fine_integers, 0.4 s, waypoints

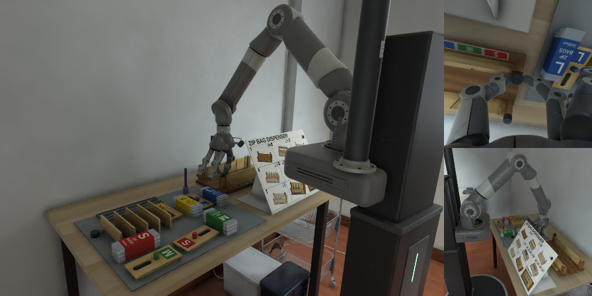R 573 97 103, 0 0 -100, -32 95 0, 22, tips 0 -26 175, 30 120 161, 0 20 178, -30 120 161. Base. Camera -404 749 493, 81 -54 -24, -55 -84 2
57307,9669,10263,-5165,30972,31,2187,0,-2556,17547,3034,12010,16086,0,1961,17760,-3034,12023,16078,0,0,0

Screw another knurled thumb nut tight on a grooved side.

57292,9521,10354,8141,30318,47,687,0,-1720,17269,3034,10734,16939,0,761,17306,-3034,10733,16947,-2,1,0
